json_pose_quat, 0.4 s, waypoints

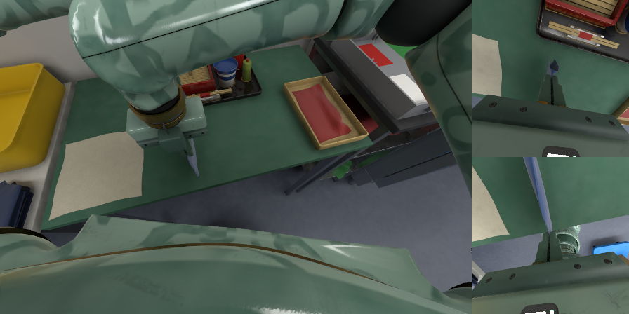R 326 128 139, -1 1 -100, 35 -94 -2, 2. L 505 197 139, -1 -1 -100, 38 -93 0, 2. Base. Head 6 64. Camera 177 6 440, 43 4 -90, 10 -100 0
{"right": {"position": [0.326, 0.128, 0.139], "rotation": [0.008, -0.984, -0.177, 0.002], "gripper": 0.002}, "left": {"position": [0.505, 0.197, 0.139], "rotation": [0.002, 0.982, 0.191, -0.006], "gripper": 0.002}, "base": [0.000, 0.000, 0.000], "head": [0.098, 1.120]}

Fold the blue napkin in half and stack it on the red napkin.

{"right": {"position": [0.326, 0.129, 0.138], "rotation": [0.006, -0.985, -0.175, 0.002], "gripper": 0.000}, "left": {"position": [0.506, 0.197, 0.139], "rotation": [0.002, 0.982, 0.187, -0.006], "gripper": 0.000}, "base": [0.000, 0.001, 0.000], "head": [0.099, 1.118]}
